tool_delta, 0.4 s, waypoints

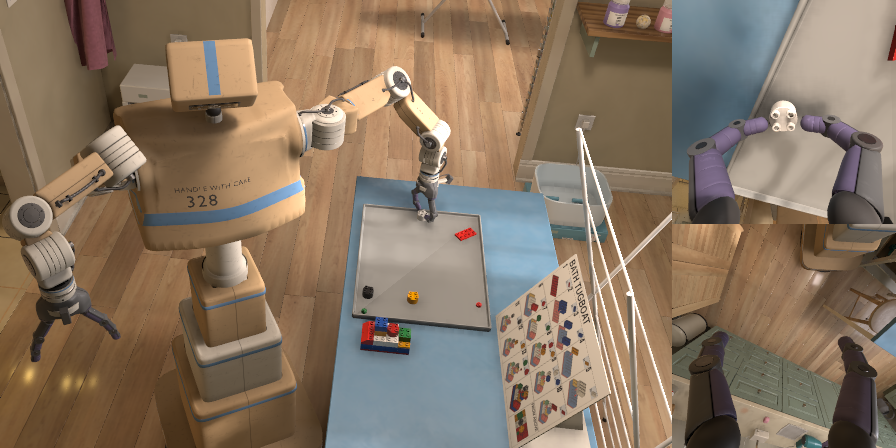R -450 1064 839, 0 100 0, 92 0 40, 126, tips 0 -74 146, 0 74 147. L 341 1407 1668, 0 100 0, 41 0 -91, 34, tips 0 26 130, 0 -25 130. Base. Camera 1431, 3 66 75, 100 -5 0

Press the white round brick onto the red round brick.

R500500500500500500500 L500500502501500499490t500494500i500505500
